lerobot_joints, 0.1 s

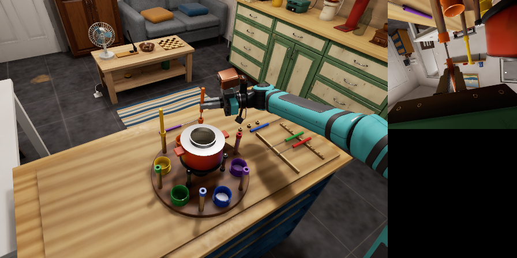R joints 13 3 107 88 71 -108, 768 53 204, 50 86 -14, -87 50 0, 12. Camera 223 486 726, 59 -43 -68, -57 -82 3
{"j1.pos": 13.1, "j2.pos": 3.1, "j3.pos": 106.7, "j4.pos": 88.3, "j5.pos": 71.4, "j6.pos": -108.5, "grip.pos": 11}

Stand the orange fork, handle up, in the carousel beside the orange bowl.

{"j1.pos": 13.1, "j2.pos": 4.0, "j3.pos": 108.9, "j4.pos": 89.1, "j5.pos": 71.4, "j6.pos": -111.5, "grip.pos": 0}
